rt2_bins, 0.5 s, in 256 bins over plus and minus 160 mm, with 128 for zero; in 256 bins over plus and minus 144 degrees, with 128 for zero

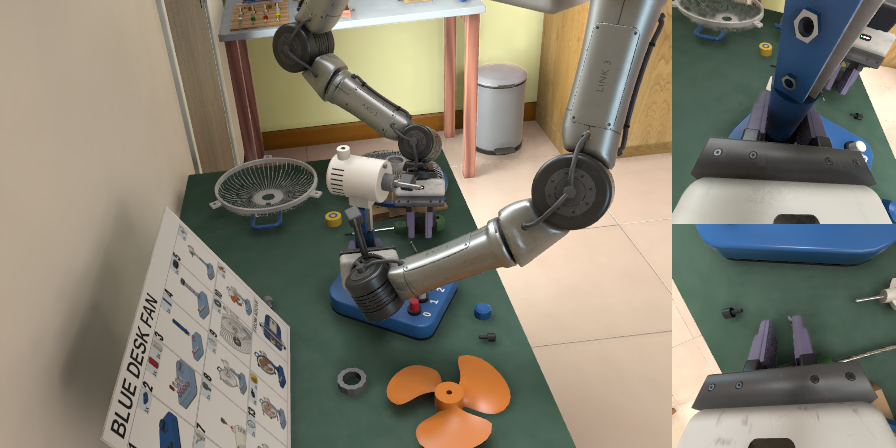R 158 -67 38, 38 39 -84, 71 -70 -1, 22. L 321 -29 93, -52 -82 -26, -84 54 0, 34. Base. Camera 898 770 812, -45 -70 -55, -80 59 -9

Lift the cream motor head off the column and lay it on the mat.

0 171 138 183 143 112 119 92 128 128 128 128 128 128 255 128 128 128
